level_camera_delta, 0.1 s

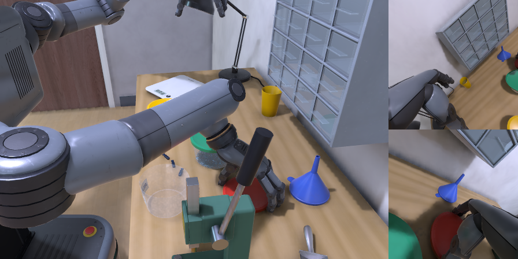R 118 479 502, 3 100 -1, 90 -3 -43, 96, tips 17 -18 119, 29 104 124, 6 111 122, -18 102 121. L 15 177 880, 0 100 0, -100 0 1, 96, tips 17 13 122, 29 -106 123, 6 -107 125, -18 -107 121. Camera 491, -1 54 84, 100 1 0

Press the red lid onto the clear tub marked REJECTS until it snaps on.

R500500500500500500500t500501500i500498501m500500500r500500500 L500500500
